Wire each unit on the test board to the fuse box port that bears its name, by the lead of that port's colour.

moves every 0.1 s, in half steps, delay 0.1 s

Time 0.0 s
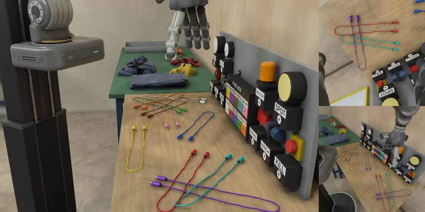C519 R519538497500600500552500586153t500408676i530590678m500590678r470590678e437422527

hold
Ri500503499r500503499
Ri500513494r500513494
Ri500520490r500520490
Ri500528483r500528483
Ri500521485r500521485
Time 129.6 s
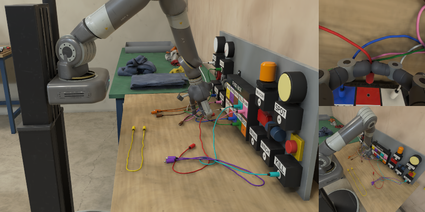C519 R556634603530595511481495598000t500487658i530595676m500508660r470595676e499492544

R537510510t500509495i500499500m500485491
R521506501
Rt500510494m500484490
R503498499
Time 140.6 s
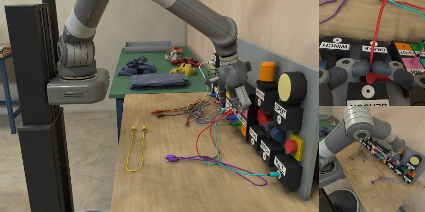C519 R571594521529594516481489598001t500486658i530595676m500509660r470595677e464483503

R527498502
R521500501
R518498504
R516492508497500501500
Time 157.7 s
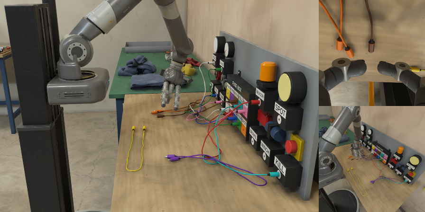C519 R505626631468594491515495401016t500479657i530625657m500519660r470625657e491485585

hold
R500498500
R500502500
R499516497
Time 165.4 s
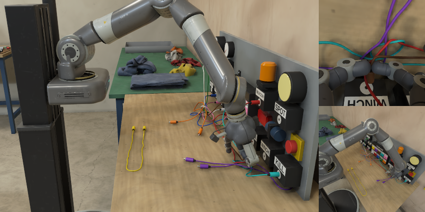C519 R574635499529594516481489598000t500486658i530594677m500509660r470594677e507505546

R505502491
R502502490
Ri500501499m500491495r500501499
Rt500507496m500490494
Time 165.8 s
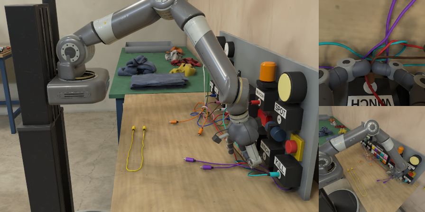C519 R575635498529594516481490598000t500486658i530594677m500509660r470594677e507506546

Rt500508495m500488493
Rt500509495m500486492
R502500501497502503500t500510494m500484491e506506517
R501498503491504507500m500484490e519524558
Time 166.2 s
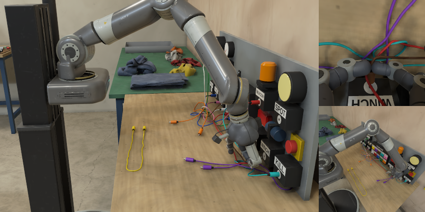C519 R575635498529594515481490598000t500487658i530594676m500509660r470595676e507506545

R505494504491504507500t500509495m500486492r500499500e521530570
R509496505t500508495m500487493
R509498499m500486492e509516516
R510500497m500487493e508518514
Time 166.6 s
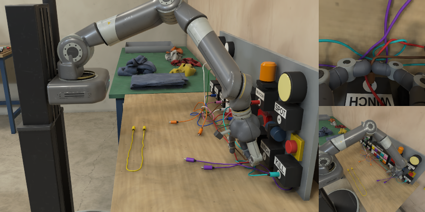C519 R576635498526596510484494599000t500487658i530595676m500509660r470594676e511511557

R515498506t500505497i500499501m500492496r500500501e506516517
R515494510e509520522
R517492511m500491496e507520526
R522494510t500506496m500489494e509524522
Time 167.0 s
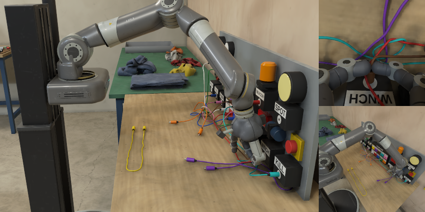C519 R578634499525596510484494599000t500486658i530594677m500510660r470594677e512515561

R526496510t500508495i500501500m500488493r500500499e508524518
R531496509m500486492e509526516
R529498509t500510494m500485491r500501499e506522513
Rm500483491e504514506
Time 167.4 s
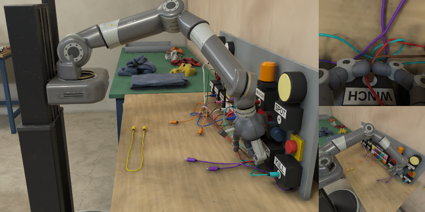C519 R579634499525596510485494599000t500486658i530595677m500510660r470594676e514519564

R524496509t500510494
R514496508
R505496508
R498498506
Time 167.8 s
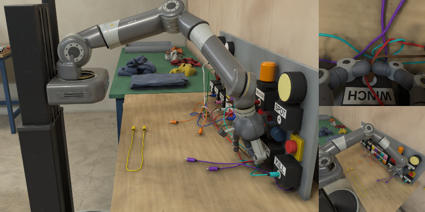C519 R579633499526596510485494599000t500486659i530595677m500509659r470594676e514519565

R496500505
hold
hold
Rt500511493
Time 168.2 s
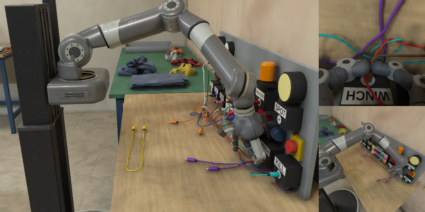C519 R579633500526596510484494599000t500486659i530595677m500509660r470594676e514519565

R497498503500500500500t500509494i500503498m500487492r500504498
Rt500503496i500515492m500497496r500514493
R496494500t500496499i500523486m500507500r500523487
R494490500t500494500i500518489m500510501r500521487
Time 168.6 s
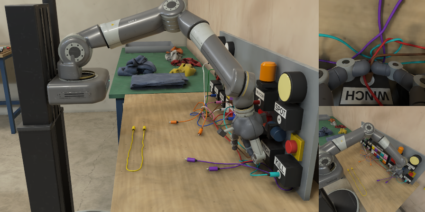C519 R579633500526596510484494599003t500484658i530608670m500510659r470608670e513518566

R490476498t500494499i500514489m500510501r500516488
R485460499t500496500i500510492m500506501r500511490
R475442499m500502500r500509492
R463428497498500499500r500506494
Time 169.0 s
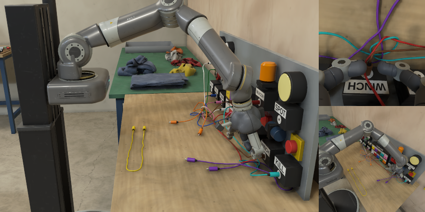C519 R575625500526596510484494599017t500479658i530624658m500519660r470625656e511512567

R452412497494500500500m500499500
R445400498487500500500
R443396498484500498500r500503497
R443396498481500499500r500503497
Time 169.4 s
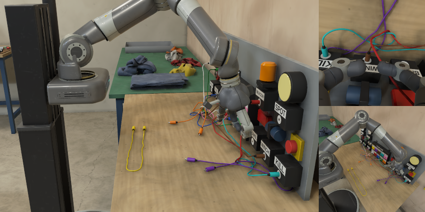C519 R564604499528596502484503599017t500479658i530625657m500518660r470624657e501495575

R444398496477500498500r500502498
R445404498475498497500r500501499e435448565
R450426507483482500500e449466549
R460450515490462505500e461468517
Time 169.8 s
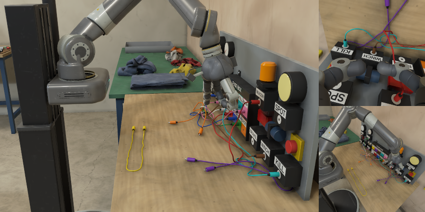C519 R552584500531594489479518596017t500479658i530625657m500518660r470624658e487483588

R473476522494448511500
R480492531496442516500r500502498
R483500539496440518500
R487502540493440519500
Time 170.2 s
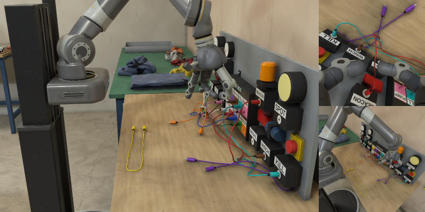C519 R547581505526596496444518581017t500479658i530625657m500518660r470624658e482477586

R488504543489440517500
R488508544491440514500e471478493
R487508546492440510500e467472485
R486508544495438509500e470476484
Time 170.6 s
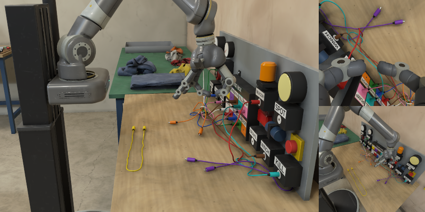C519 R544582515516599499412515546017t500479658i530625657m500518660r470623658e476472584

R489512547498436506500
R491514548500438504500
R489512547500438504500
R489514547500438504500
